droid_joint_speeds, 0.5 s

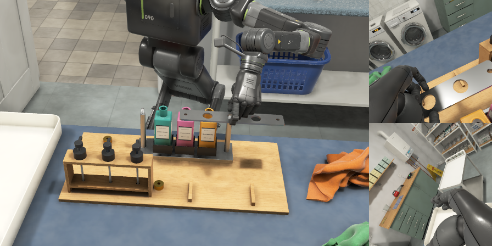R joints 118 49 -67 118 -128 94 -25, 497 -186 537, 83 53 -18, 50 -85 -17, 96, tips 15 -12 123, 21 106 124, 4 106 125, -13 107 122, -28 104 102. L joints 53 78 -35 109 69 -72 53, 481 409 189, 10 -24 -97, -93 -36 0, 26, tips 16 -19 107, 16 -74 108, 6 -45 63, -10 -43 56, -22 -41 51. Torso joints 292. Base. Camera 1506 695 933, -75 -31 -59, -40 92 3

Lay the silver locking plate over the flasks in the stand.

[0.00, 0.00, 0.00, 0.00, 0.00, 0.00, 0.00, 0.00, 0.000, 0.000, 0.000, 0.000, 0.000, 0.000, 0.000, 0.000, 0.000, 0.000, 0.000, 0.000, 0.000, 0.000, 0.000, 0.24, -0.43, -0.19, 0.39, -0.35, -0.47, 0.54, 0.89, 0.000, 0.000, 0.000, 0.000, 0.000, 0.000, 0.000, 0.000, 0.000, 0.000, 0.000, 0.000, 0.000, 0.000, 0.000, 0.000, 0.000, 0.000, 0.000]
